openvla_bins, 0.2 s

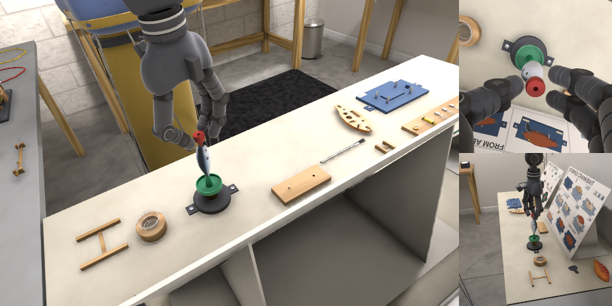R -57 -37 493, 15 69 71, 66 -60 45, 25, tips 0 -24 176, 15 23 178, -15 23 178. Base. Camera 484, -10 -74 -66

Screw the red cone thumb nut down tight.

129 128 127 120 73 80 42 128 128 128 128 128 128 128 128 128 128 128 128
